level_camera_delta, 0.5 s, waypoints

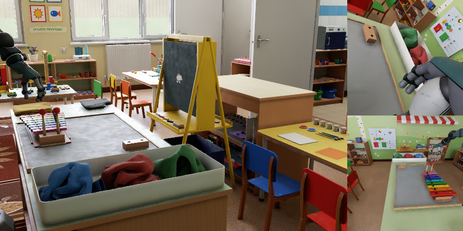R -547 294 1451, -1 100 -1, 89 0 -45, 50, tips 15 14 124, 24 79 125, 6 80 125. Base. Camera 534, 0 25 97, 100 0 0

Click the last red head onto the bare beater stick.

done
